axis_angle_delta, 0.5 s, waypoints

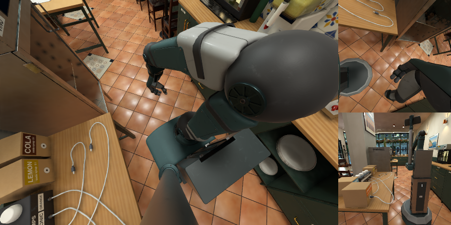R 303 9 1123, -37 -38 -85, 67 52 -53, 31, tips 15 23 124, 23 70 125, 6 70 125. Base. Camera -9 144 1644, 34 -20 -92, -50 -87 0

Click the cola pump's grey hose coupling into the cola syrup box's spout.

position: 0.0 0.0 0.0; gripper: 3.2; thumb: 0.0 0.0 0.0; index: 0.0 0.0 0.0; middle: 0.0 0.0 0.0
base: 12.6 0.0 0.2
